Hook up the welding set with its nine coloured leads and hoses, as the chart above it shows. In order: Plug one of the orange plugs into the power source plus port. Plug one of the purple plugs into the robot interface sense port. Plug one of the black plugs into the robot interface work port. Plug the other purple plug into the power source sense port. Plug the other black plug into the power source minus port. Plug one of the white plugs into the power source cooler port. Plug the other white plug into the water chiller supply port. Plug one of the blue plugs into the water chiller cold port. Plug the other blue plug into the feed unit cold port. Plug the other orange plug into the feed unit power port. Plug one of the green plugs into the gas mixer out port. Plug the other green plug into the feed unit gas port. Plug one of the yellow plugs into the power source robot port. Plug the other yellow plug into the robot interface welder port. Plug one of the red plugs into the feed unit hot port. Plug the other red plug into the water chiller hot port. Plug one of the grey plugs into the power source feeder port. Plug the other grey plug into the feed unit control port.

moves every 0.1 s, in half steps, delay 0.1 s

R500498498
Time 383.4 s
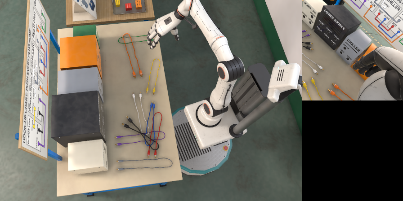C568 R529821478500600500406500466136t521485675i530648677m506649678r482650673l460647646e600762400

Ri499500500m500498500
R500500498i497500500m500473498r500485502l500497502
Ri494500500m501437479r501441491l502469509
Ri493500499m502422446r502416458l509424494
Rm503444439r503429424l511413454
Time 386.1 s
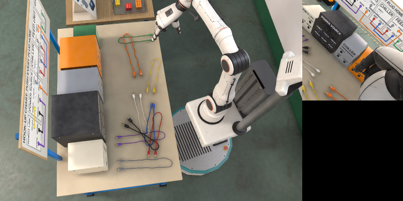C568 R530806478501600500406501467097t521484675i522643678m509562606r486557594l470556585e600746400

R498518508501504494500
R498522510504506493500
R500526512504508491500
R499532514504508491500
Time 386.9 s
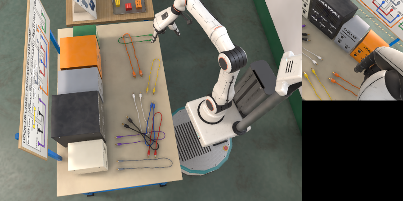C568 R530819485514599503404515478097t521484675i522643678m509562606r486557594l470556585e598747404

R495548524509512487500
R493552525511514488500
R493552525513514488500
R491552527515514489500
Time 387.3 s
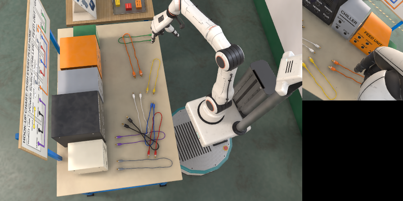C568 R529830491525597506404526489097t521484675i522643678m509562606r486557594l470556585e595747407

R488556528516514491500
R484556527518514491500
R482556527520512494500
R476554526519512496500
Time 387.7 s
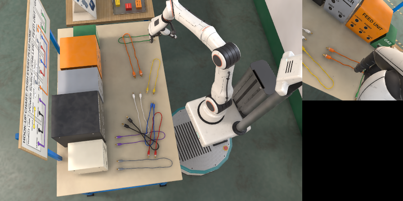C568 R528841497534593511406534501097t521484675i522643678m509562606r486557594l470556585e592749410

R472554527521512498500
R468554526522510500500
R463554521522508502500
R459550520524506505500
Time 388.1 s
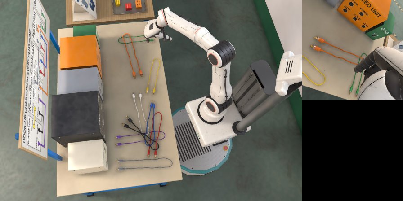C568 R521854505539590521408536516097t521484675i522643678m509562606r486557594l470556585e587750413

R457548520523506509500
R461542523524504513500
R464538527523504517500
R467530530521504518500
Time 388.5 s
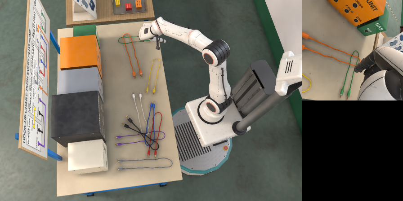C568 R513865512536587533408528526097t521484675i522643678m509562606r486557594l470556585e582752416

R471526533520502520500
R473522533520500522500
R474520527518500524500
R473518521513498527500
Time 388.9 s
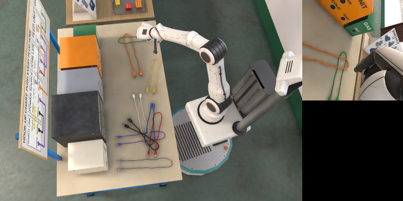C568 R505870520524586545406511531097t521484675i522643678m509562606r486557594l470556585e580754419

R471516513511494529500
R468514506509492528500
R467516493504490529500
R465516483500488531500
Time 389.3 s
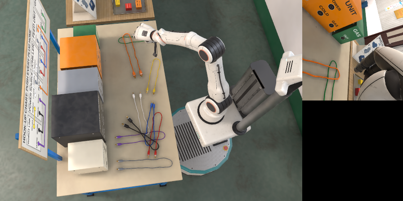C568 R499874523508586551404492528097t521484675i522643678m509562606r486557594l470556585e578756422

R465518471496486530500
R465516460492484529500
R467514451488482528500
R469512443486478528500
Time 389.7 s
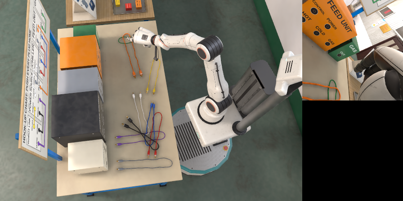C568 R488878517482586548406470518097t521484675i522643678m509562606r486557594l470556585e577758426

R466508434482476529500
R462500435478474528500
R459492441477472524500
R459484451476472520500
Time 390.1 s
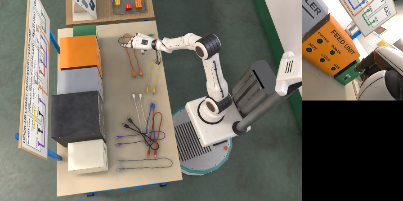C568 R478879503457585531412453507097t521484675i522643678m509562606r486557594l470556585e576760430

R461480460477472514500
R466480465478472510500
R472482468478472506500
R480486469479472502500
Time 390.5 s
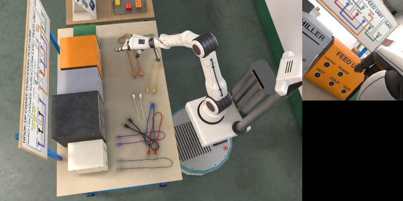C568 R469876493446584508416446498097t521484675i522643678m509562606r486557594l470556585e573764435

R487488471480474498500
R497494473480476496500
R503498476481478492500
R508502479482478488500
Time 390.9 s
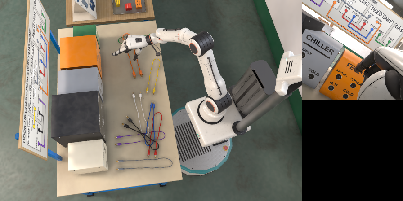C568 R466874486449585486416447489097t521484675i522643678m509562606r486557594l470556585e571769439

R514504480484480487500
R520506484485482485500
R523508486487484483500
R525510489487484483500
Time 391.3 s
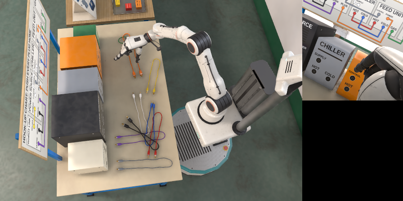C568 R470876481461587469413455483097t521484675i522643678m509562606r486557594l470556585e569773443

R524510491489486482500
R525510495491488482500
R525510495491490482500
R527510497493492482500
